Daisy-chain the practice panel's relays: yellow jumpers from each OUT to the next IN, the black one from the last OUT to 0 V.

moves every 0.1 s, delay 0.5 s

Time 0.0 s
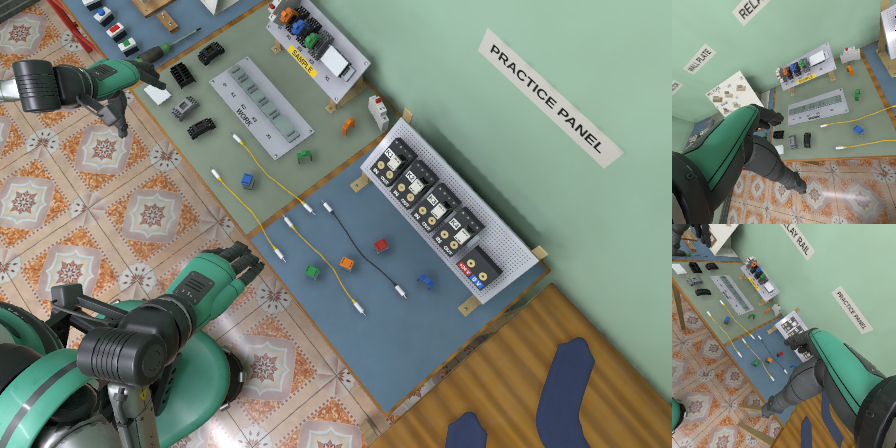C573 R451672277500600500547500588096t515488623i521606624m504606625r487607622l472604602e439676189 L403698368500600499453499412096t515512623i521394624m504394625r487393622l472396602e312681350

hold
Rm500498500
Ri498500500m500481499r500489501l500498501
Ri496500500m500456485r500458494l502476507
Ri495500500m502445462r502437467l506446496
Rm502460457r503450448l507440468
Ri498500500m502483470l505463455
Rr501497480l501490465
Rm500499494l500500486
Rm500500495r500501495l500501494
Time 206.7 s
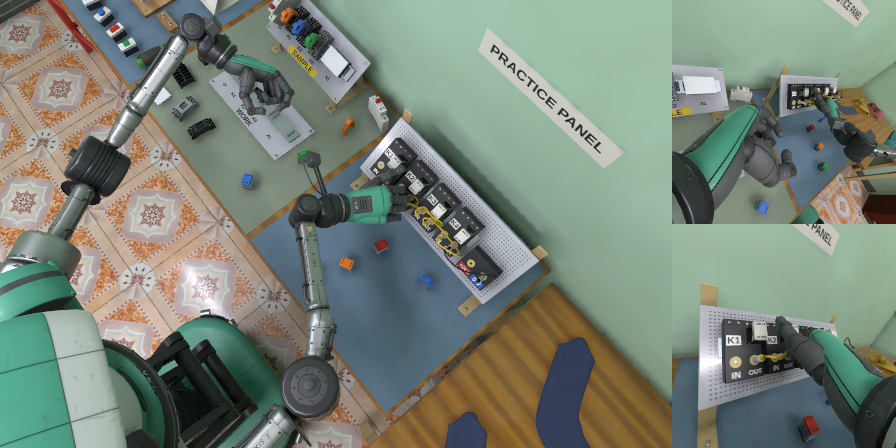C573 R522750343543582537589456494000t565596580i523555580m506554582r488551579l471549569e485711243 L461721377524547415410478462012t518472606i518434608m506456574r490460566l478461560e379718347

R508520504
R507519502
R507518501
R508517502
R507516504i499499500
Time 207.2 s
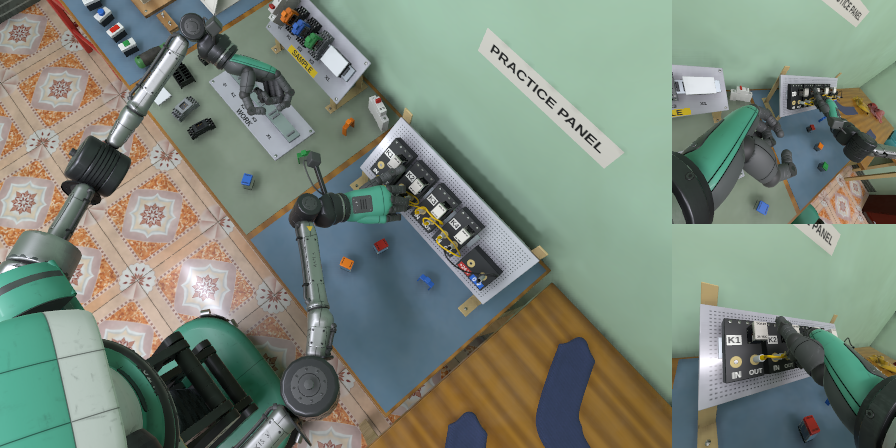C573 R522750343543582537590456494000t565596580i523555580m506554583r488551579l471549569e485711243 L461721377524547415410478462012t518472606i518434608m506456574r490460566l478461560e379718347

R506516505
R505517505
R505518504
R505518503i500499500
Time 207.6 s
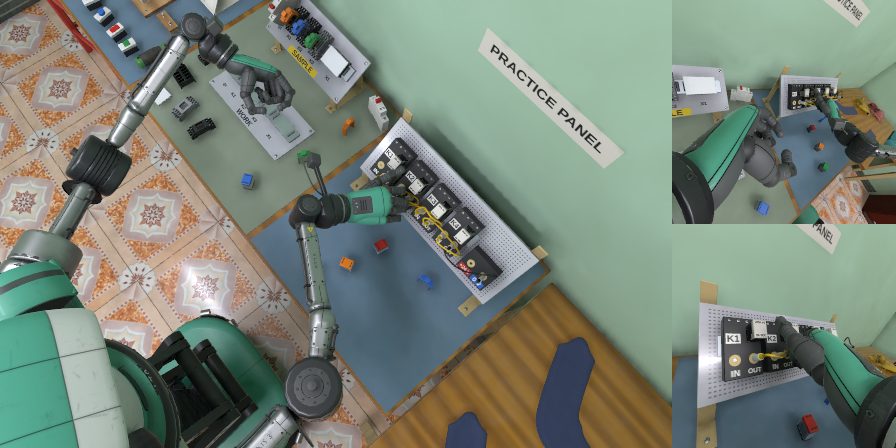C573 R522751343542583537590457495000t565596580i523555580m506554584r488551579l471549569e486711243 L461721378524547415410478462012t518472606i518434608m506456574r490460566l478461560e379718347

R507518502m500501503
hold
R507516505
hold
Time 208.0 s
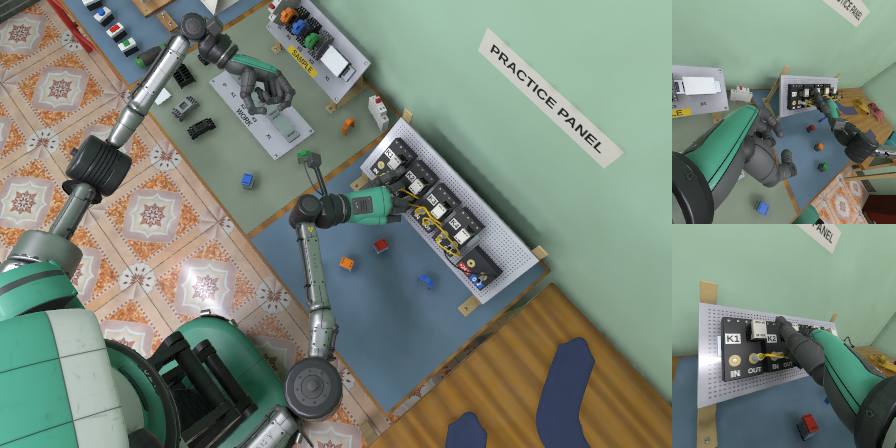C573 R522751343542583537590457494000t565596580i522554580m506555585r488551579l471549569e486711243 L461721378524547415410478462012t518472606i518434608m506456574r490460566l478461560e379718347

Rm501500503
Ri501500500
hold
hold
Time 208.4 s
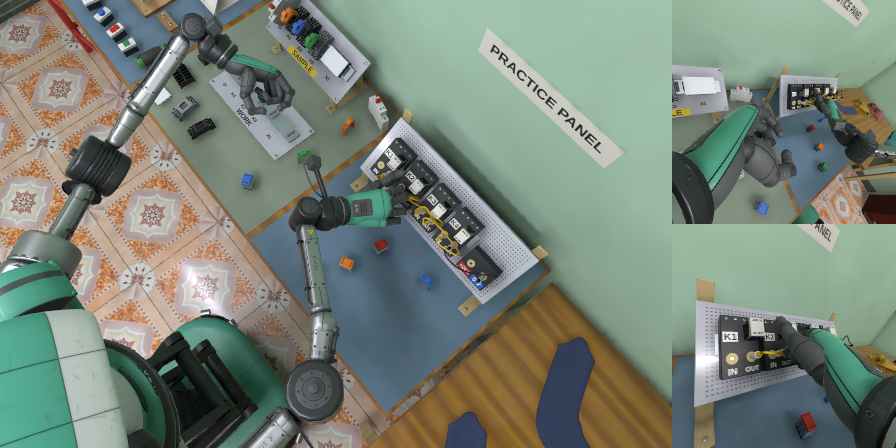C573 R522751342542583537590457494000t565596580i522554580m504555584r488551579l471549569e486711242 L461721377524547415410478462012t518472606i518434608m506456574r490460566l478461560e379718347

Ri500501500
Rm499500501
Ri500500501
hold
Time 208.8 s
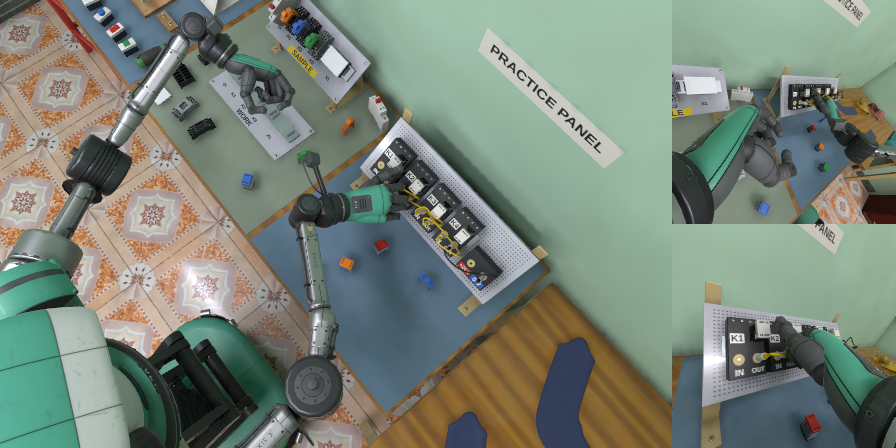C573 R521751345542583537590457496000t565596580i523554580m505555585r488551579l471549569e486711243 L461722379524547415410478462012t518472606i518434608m506456574r490460566l478461560e379718347

Rm500499499
Ri499503504m500499498
R503508501i499503505m500499497
R501505499i500503505e502497499
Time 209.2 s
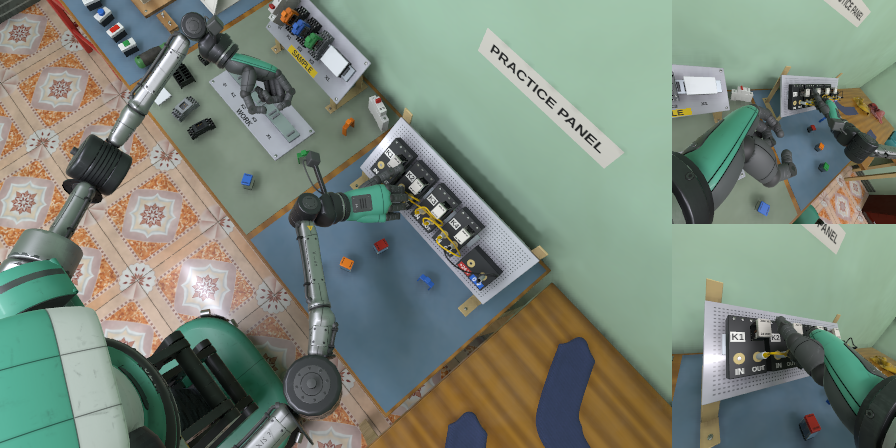C573 R522752343541584536590457496000t565596580i523553578m505556586r488551579l471549569e486711243 L462722378524547415410478462012t518472606i518434608m506456574r490460566l478461560e379718347

R498500498i501502506
R494494494i501503505m500498498
R492491489502501501500i500502504
R490493485506502499500i500501501
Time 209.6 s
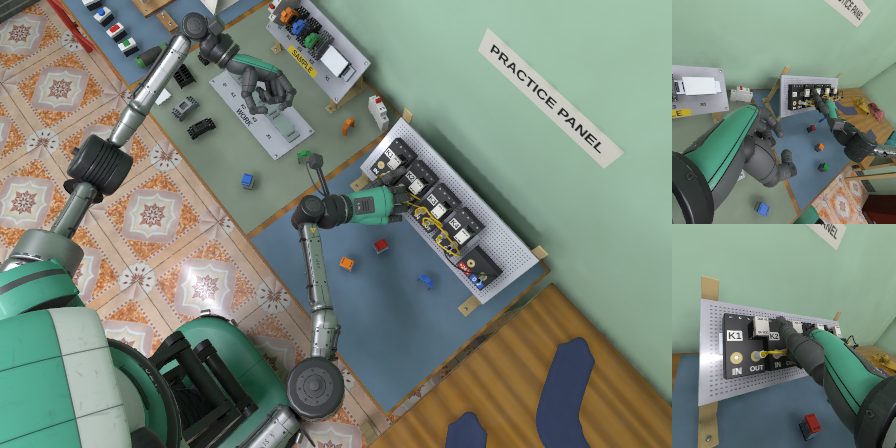C573 R522752343540584537591458496000t565596580i521554577m505556585r488551579l471549569e486711242 L462721378524547415410478462012t518472606i518434608m506456574r490460566l478461560e379718347

R489498483510503498500i500499498
R490505484514504498500i500499497m500501501
R491508487515504497500
R492507490512503497500e504507493
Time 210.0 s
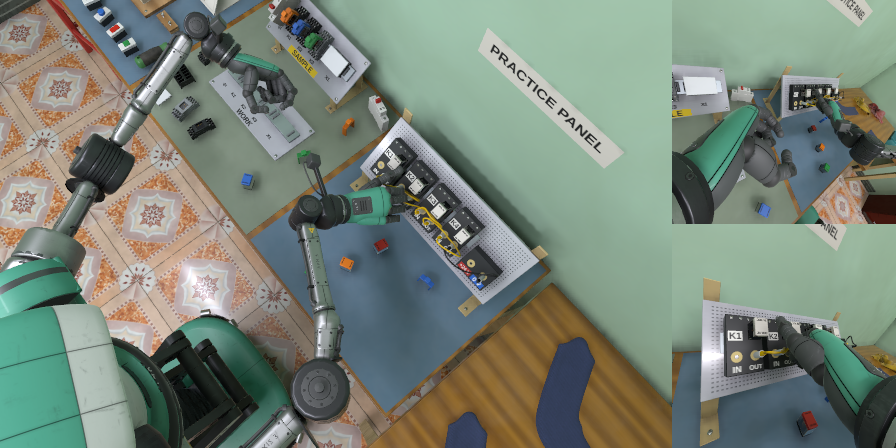C573 R520750341539584538591460496000t565596580i522556583m505555583r488551579l471549569e489709240 L462722379524547415410477462012t518472606i518434608m506456574r490460566l478461560e379718347

R494504493508502498500
R498501496
R500501499501501500500
hold
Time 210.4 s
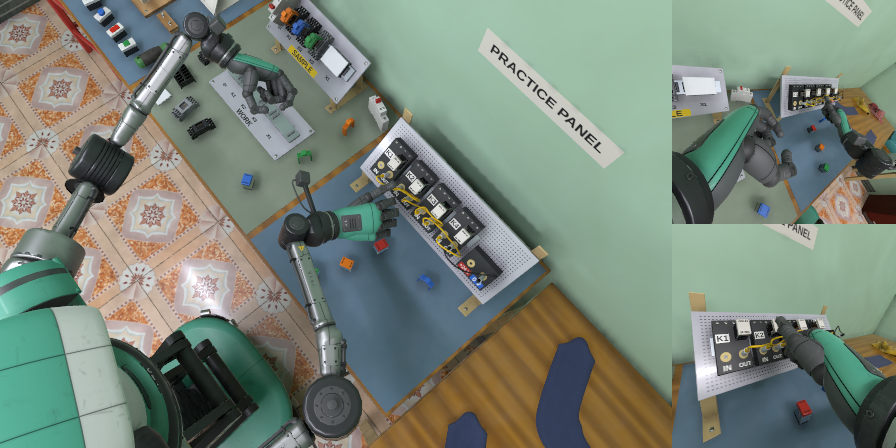C573 R516750335544574551589458483000t565596580i522555581m505555584r488551579l471549569e493712234 L462722378524547415410477462012t518472606i518434608m506456574r490460566l478461560e379718347

hold
R501499500498499501500
R502498499495498501500
R505496499491497502500
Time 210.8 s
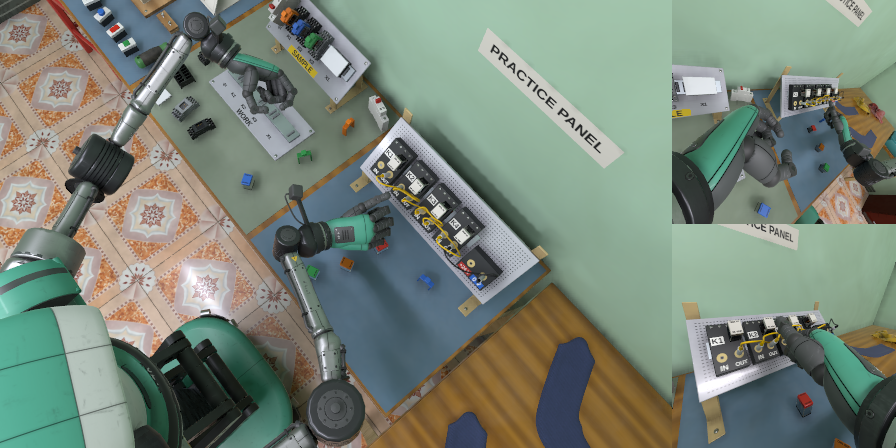C573 R514751333547569555588458478000t565596580i522555580m505555584r488551579l471549569e494713233 L462722378524547415410477462012t518472606i518434608m506456574r490460566l478461560e379718347

R507494500487496503500
R508493502486496503500
R507493505487497503500
R506495510491498503500
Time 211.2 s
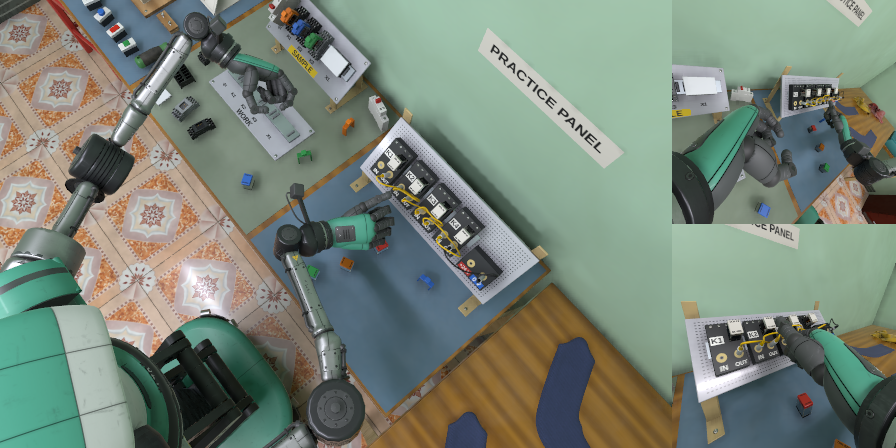C573 R515751333546571553589458480000t565596580i522555580m505555584r488551579l471549569e494712232 L462722378524547415410477462012t518472606i518434608m506456574r490460566l478461560e379718347

R505497514495498502500
R504500515497499500500e490497513
R505502513e490499513
R505505510e492502509
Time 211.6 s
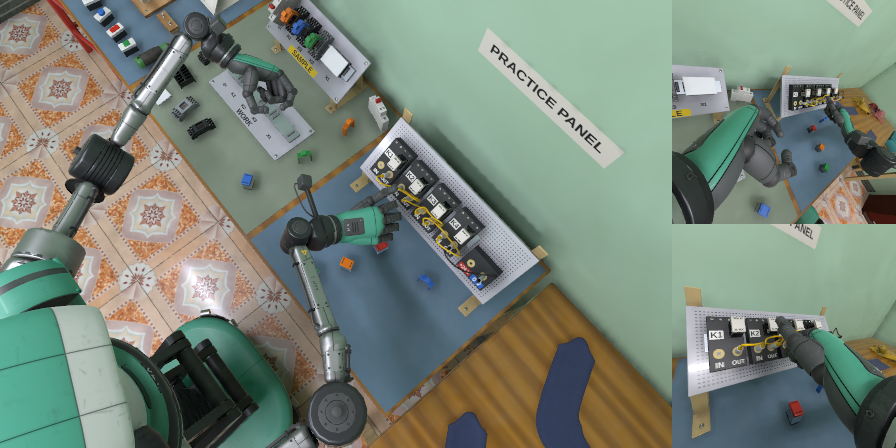C573 R518749334540582541591459493000t565596580i522555580m505555584r488551579l471549569e494708233 L462722378524547415410477462012t518472606i518434608m506456574r490460566l478461560e379718347

R505508506
R505507504
R504507503
R504507502
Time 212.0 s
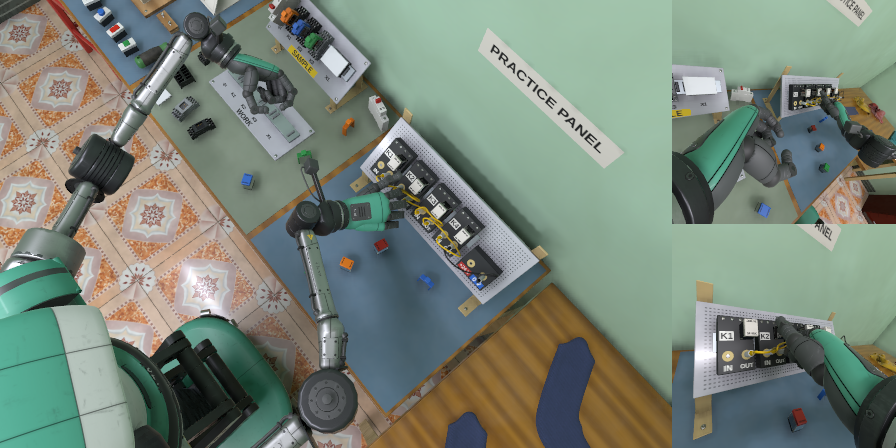C573 R520749340538585536592460497000t565596580i522555580m505555584r488551579l471549569e490707239 L462722378524547415410477462012t518472606i518434608m506456574r490460566l478461560e379718347

R505509503
R506511503
R506513503i500499500
R506512503m500500502
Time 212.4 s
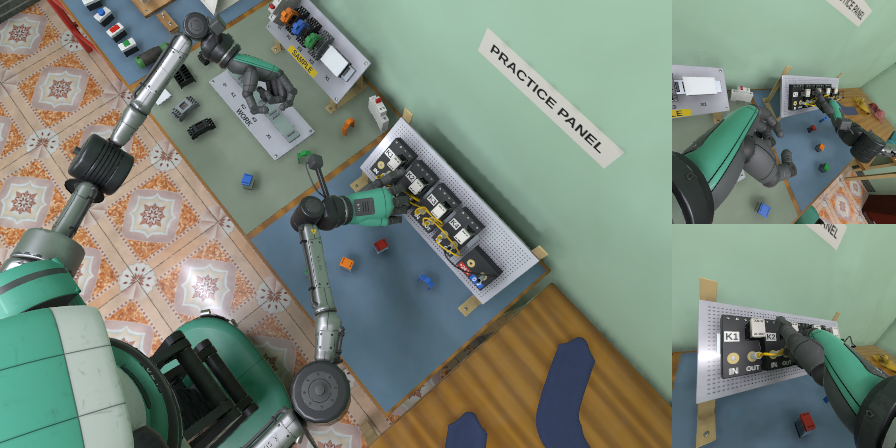C573 R522751342539585537591460497000t565596580i522555580m505555583r488551579l471549569e488709241 L462722378524547415410478462012t518472606i518434608m506456574r490460566l478461560e379718347

R506513503
hold
Rm500500503
hold
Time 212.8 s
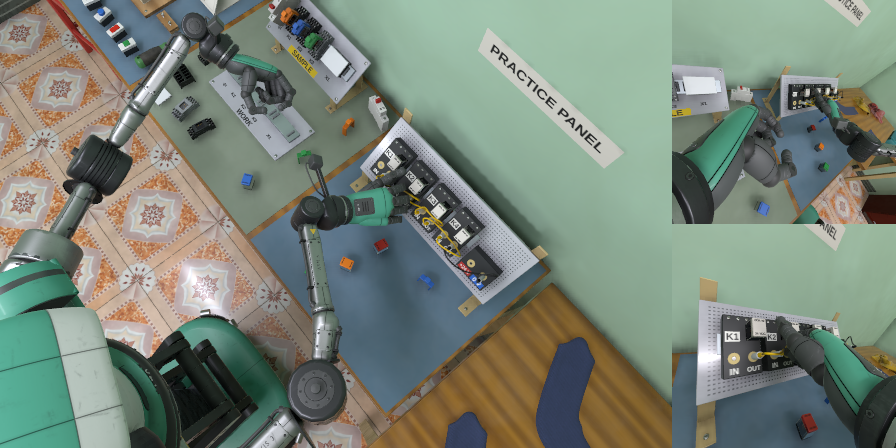C573 R522751342540584537591458496000t565596580i522554580m505555582r488551579l471549569e487710241 L462722378524547415410478462012t518472606i518434608m506456574r490460566l478461560e379718347

hold
R503508501i501501501
R501503499i500501502
R497497496
R492492492501500502500i500501500
R483492495505501501500i500500499
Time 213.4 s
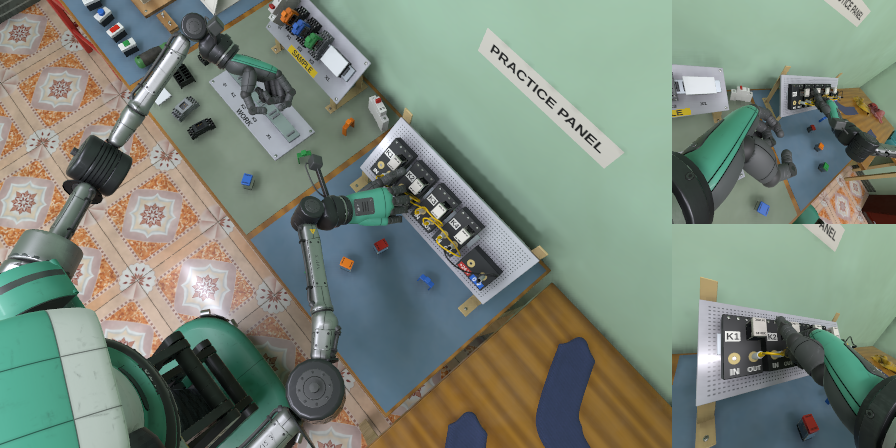C573 R522752343541583537590458496000t565596580i522554579m505555583r488551579l471549569e487710242 L462721378524547415410478462012t518472606i518434608m506456574r490460566l478461560e379718347

R476497501510502499500m500500499e498501502
R471503508513503498500e492506509
R470506512514503497500m500500499e487510513
R473507512513503497500m500500499
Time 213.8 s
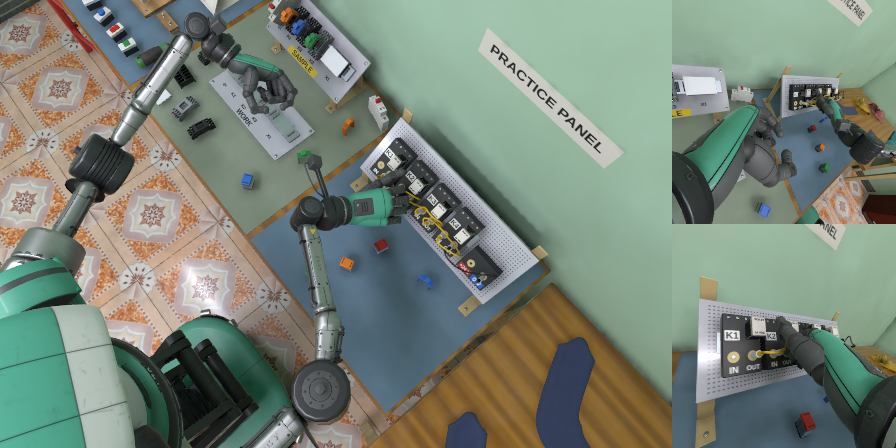C573 R521750341539584537591459496000t565596580i522555581m505555585r488551579l471549569e489709240 L463722379524547415410477462012t518472606i518434608m506456574r490460566l478461560e379718347

R479504510510503498500
R488504505505502499500
hold
hold
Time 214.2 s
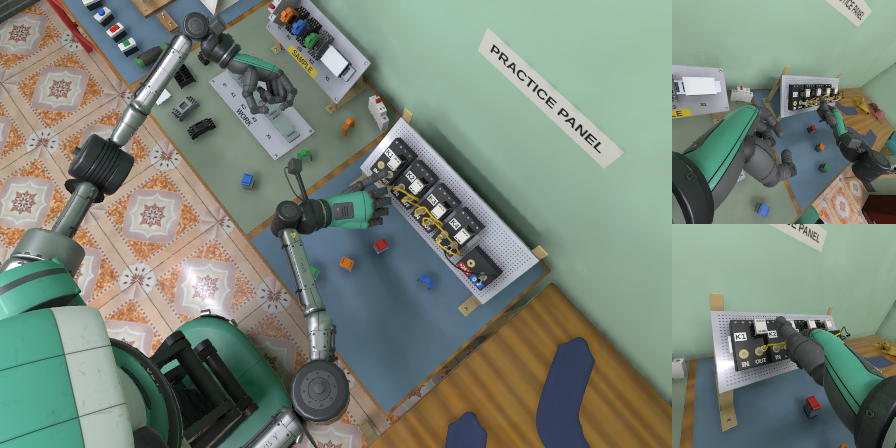C573 R509751344543576549590459485000t565596580i522555580m505555585r488551579l471549569e486711242 L462722378524547415410477462012t518472606i518434608m506456574r490460566l478461560e379718347

hold
hold
R501498500498499500500
R503497500495498501500
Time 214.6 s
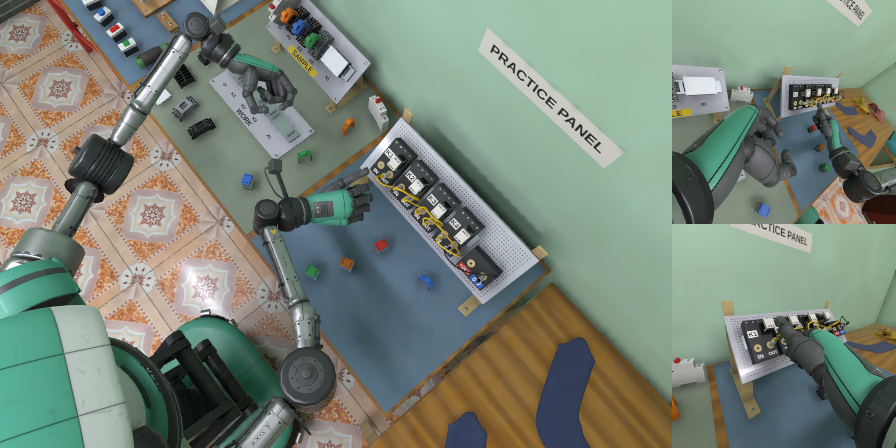C573 R503752347546570555588458479000t565596580i522555580m505555584r488551579l471549569e482714246 L462722378524547415410477462012t518472606i518434608m506456574r490460566l478461560e379718347

R505495500491497502500
R507493500487497503500
R508492503486497503500
R507493507487496503500
R505495512491497502500e489500510
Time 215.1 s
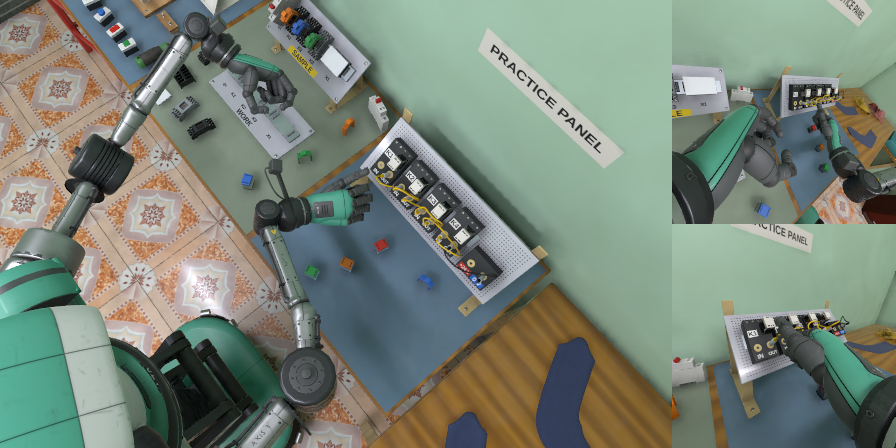C573 R504751347545571554589458481000t565596580i522555580m505555584r488551579l471549569e483713245 L462722378524547415410477462012t518472606i518434608m506456574r490460566l478461560e379718347

R504497516496499501500e484504513
R505502515
R505505512
R505507508
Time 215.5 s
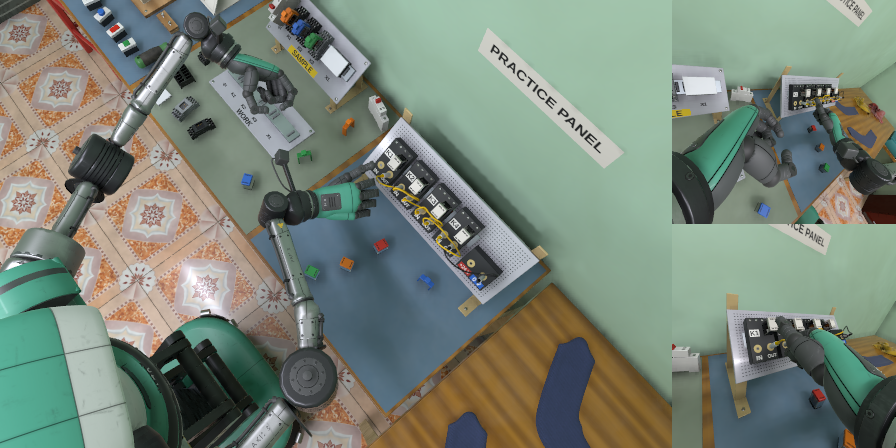C573 R507749348540582542591459493000t565596580i522555580m505555584r488551579l471549569e482710247 L462722378524547415410477462012t518472606i518434608m506456574r490460566l478461560e379718347

R506508506
R505507504
R504507503
R505510504
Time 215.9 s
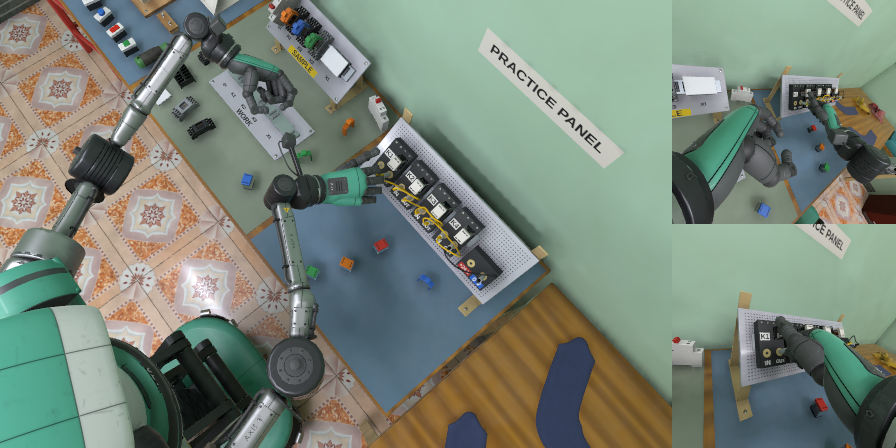C573 R509749354538585537592460497000t565596580i522555580m505555584r488551579l471549569e475711252 L462722378524547415410477462012t518472606i518434608m506456574r490460566l478461560e379718347

R506512504m500500502
R507514505
R508515506499499502500m500500503
R508516506
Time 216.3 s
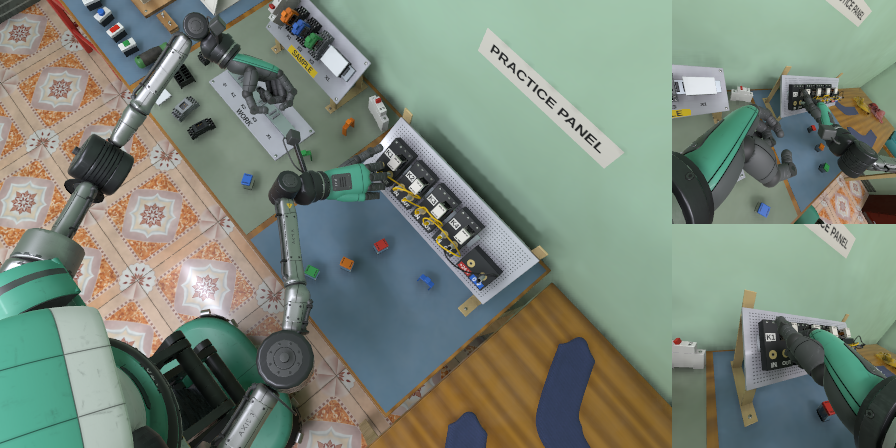C573 R510751355539584538591460496000t565596580i522555580m505555583r488551579l471549569e473712253 L462722378524547415410478462012t518472606i518434608m506456574r490460566l478461560e379718347

Rm500500504
R509516506
Rm500500505
hold
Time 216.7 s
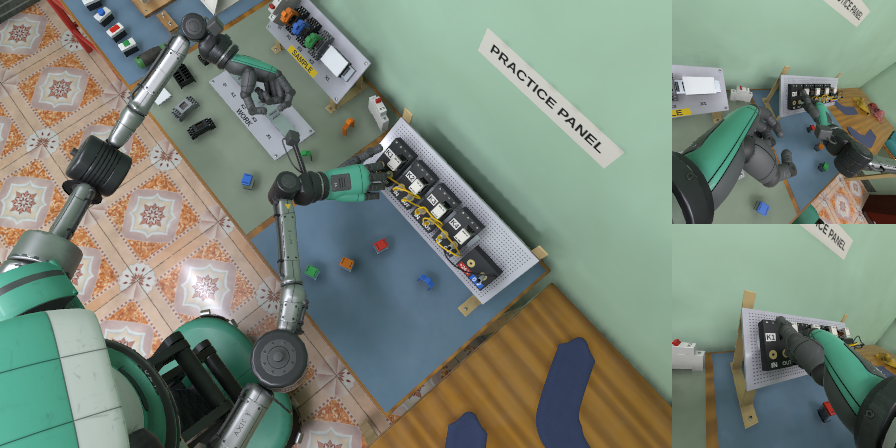C573 R511751356541583538590458495000t565596580i522555580m505555582r488551579l471549569e470713255 L461721377524547415410478462012t518472606i518434608m506456574r490460566l478461560e379718347

R509516505
Rm500501505
Rm500501505
R509514503
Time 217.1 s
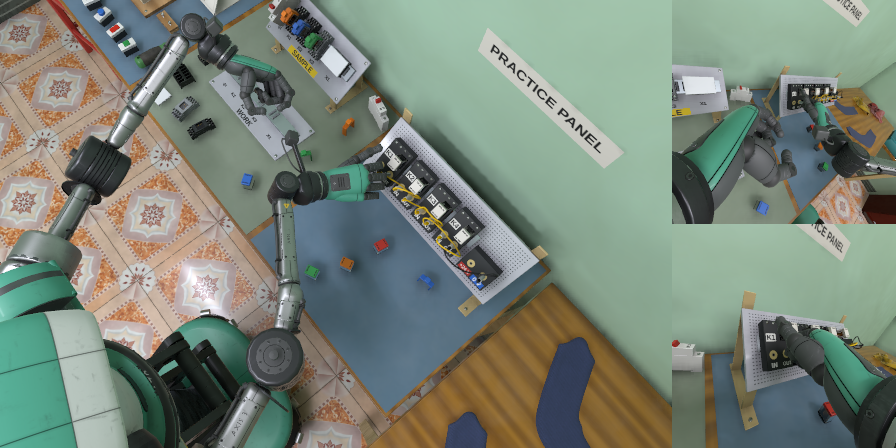C573 R511751356542582538590456494000t565596580i522555580m505555582r488551579l471549569e470713255 L461721377524547415410478462012t518472606i518434608m506456574r490460566l478461560e379718347

R510512501m499501505
R511511500
R512511500
Rm499501505
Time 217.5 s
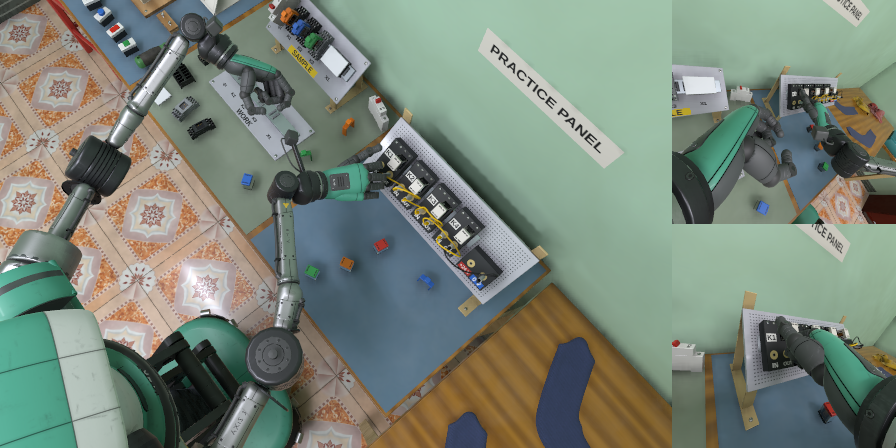C573 R511751356542582538590456495000t565596580i522555580m506555583r488551579l471549569e469713255 L461721378524547415410478462012t518472606i518434608m506456574r490460566l478461560e379718347

R510512502
hold
hold
R509512503
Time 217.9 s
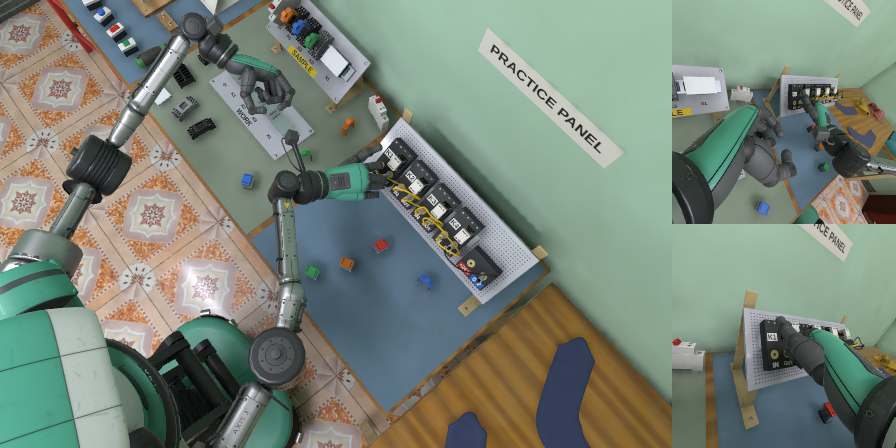C573 R511751356541583537590457496000t565596580i522555580m506554583r488551579l471549569e471713254 L461721378524547415410478462012t518472606i518434608m506456574r490460566l478461560e379718347

R509512504m499502504
hold
R509512505
hold
hold
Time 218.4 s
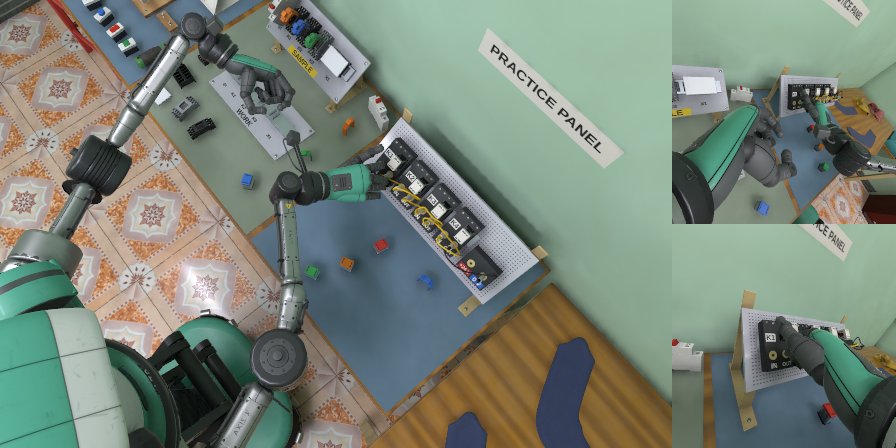C573 R511751356541583537590457496000t565596580i522555580m506554584r488551579l471549569e471713254 L461721378524547415410478462012t518472606i518434608m506456574r490460566l478461560e379718347

R503501502m500501500
Rm500501499
Rm500501498
hold
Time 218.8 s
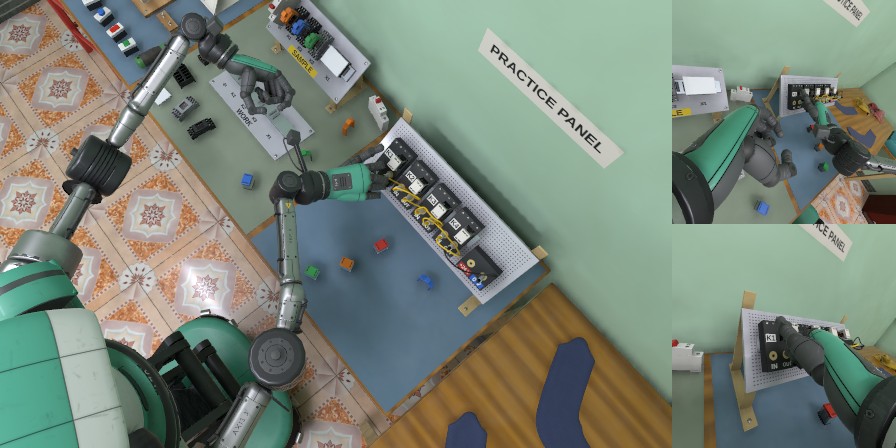C573 R512753356540584537591458496000t565596580i522555580m505555587r488551579l471549569e470714255 L462722378524547415410478462012t518472606i518434608m506456574r490460566l478461560e379718347

R498497503m500500498
R497498501
R496500500
R491502499
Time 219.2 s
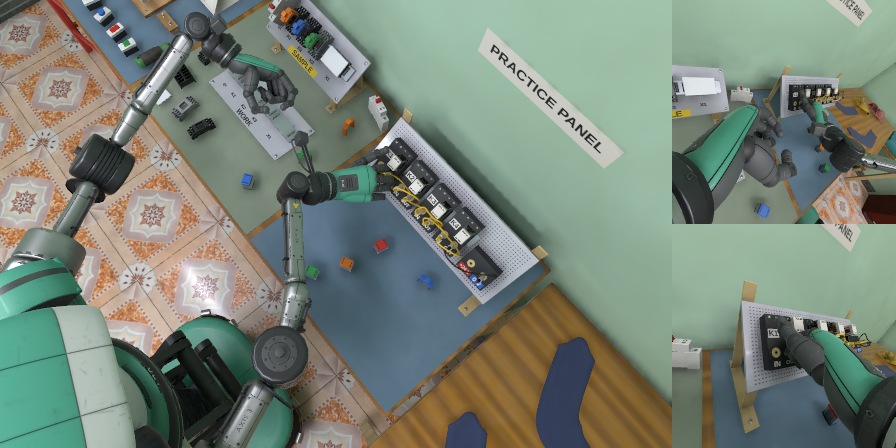C573 R514755356539584537592460495000t565596580i522555580m505556587r488551579l471549569e470714254 L463721378524547415410478462012t518472606i518434608m506456574r490460566l478461560e379718347

R486501498m499499499
R481497496
R478492494m499499499
R477489493503499498500
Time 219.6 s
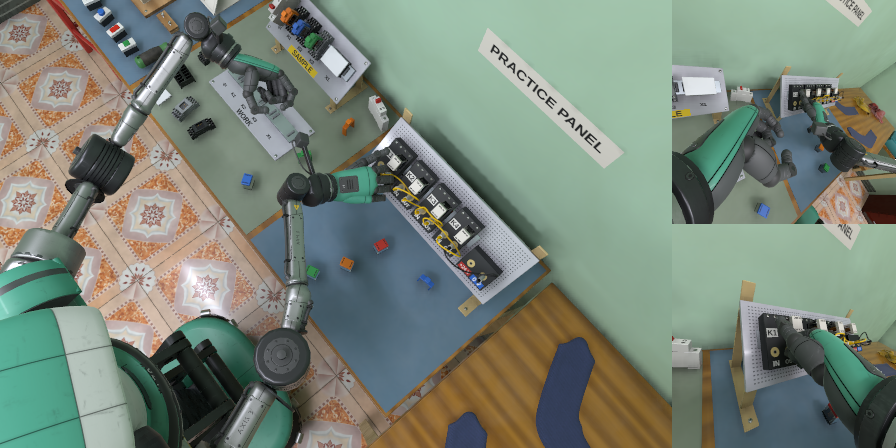C573 R514755356538584538592461495000t565596580i522555580m505556585r488551579l471549569e472714254 L462722378524547415410477462012t518472606i518434608m506456574r490460566l478461560e379718347

R478487490508501496500i500499500
R484490487512503495500m500499499
R490494485515504495500e513511487
R498500487514504496500
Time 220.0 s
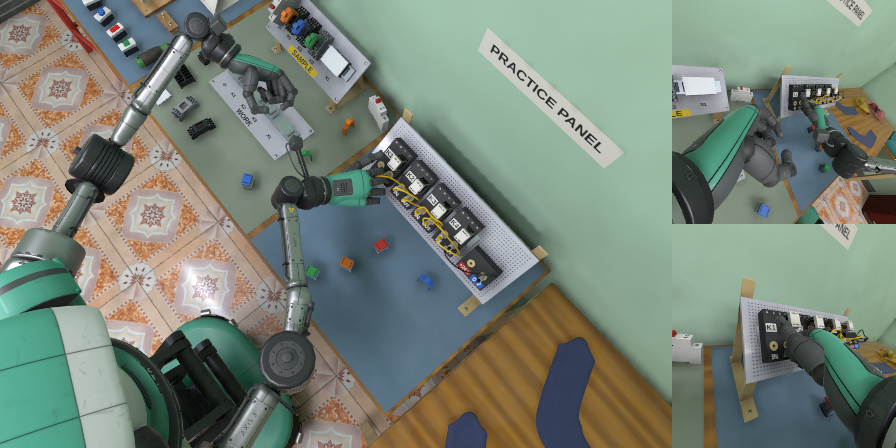C573 R510756354538585537592461495000t565596580i522555580m505556584r488551579l471549569e475715252 L463722378524547415410477462012t518472606i518434608m506456574r490460566l478461560e379718347

R501501491511503497500m500500501
R501500496506502498500
hold
hold
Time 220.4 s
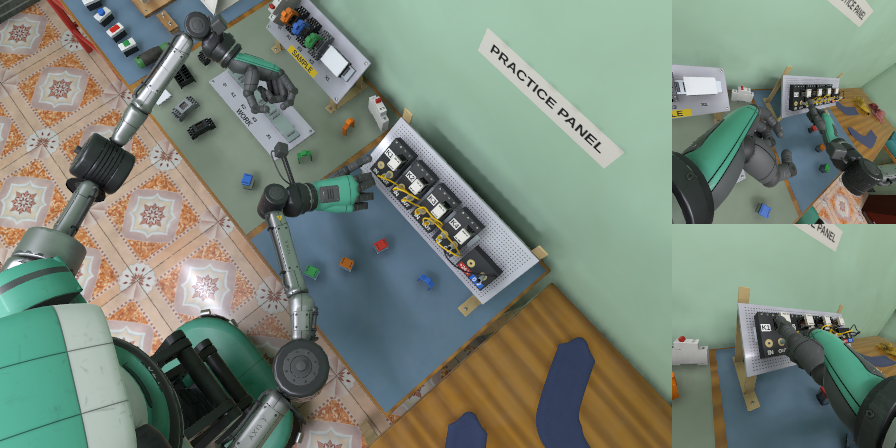C573 R503752350542578547590459488000t565596580i522555580m505555583r488551579l471549569e480717247 L462722379524547415410478462012t518472606i518434608m506456574r490460566l478461560e379718347

R500500499500500500500
hold
R502499500498499501500
R502497500495498501500
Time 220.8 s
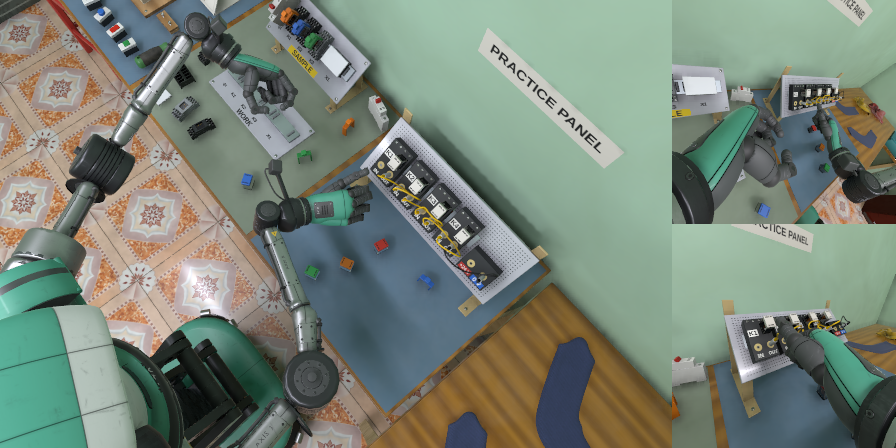C573 R504752347546569555588458479000t565596580i522554580m505555584r488551579l471549569e482719245 L463722379524547415410477462012t518472606i518434608m506456574r490460566l478461560e379718347

R504494500491498502500
R506492501487497503500
R507492503486496503500
R507492505487497503500
